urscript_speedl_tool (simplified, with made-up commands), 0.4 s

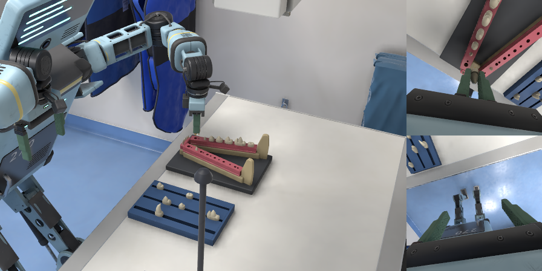R -362 719 1044, 0 100 0, -44 0 -90, 110. L 3 898 1406, 0 100 0, -1 0 -100, 16. Base. Camera 1015, 1 55 83, 100 -3 0

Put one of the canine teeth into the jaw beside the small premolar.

right: speedl(in_tool([0.000, 0.000, 0.000, 0.00, 0.00, 0.00]), a=5)
right: rq_move(0)
left: speedl(in_tool([-0.002, -0.038, 0.011, 0.00, 0.01, 0.35]), a=5)
left: rq_move(255)
set_base([0.000, 0.000, 0.000])
